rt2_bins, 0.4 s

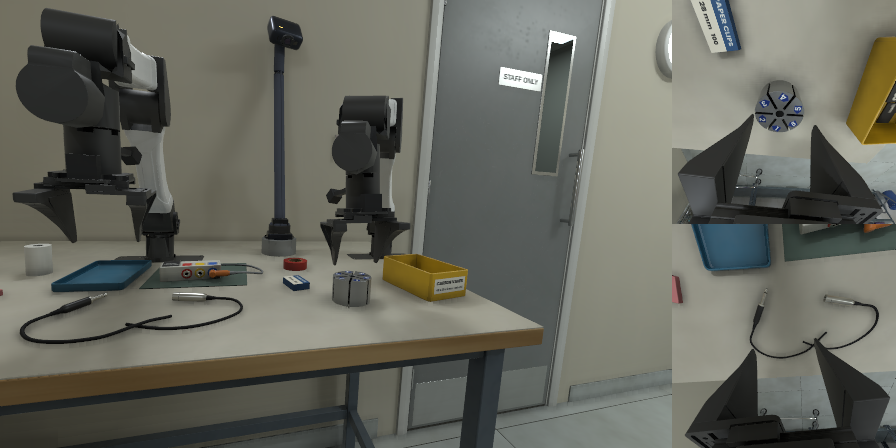R 401 -292 969, -5 -1 -100, -11 99 0, 75. L 397 94 928, 8 4 -100, 3 100 5, 75. Camera 931 -104 1057, -95 28 -12, 28 96 5

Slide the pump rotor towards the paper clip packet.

0 128 128 128 128 128 128 0 129 125 114 124 127 129 0
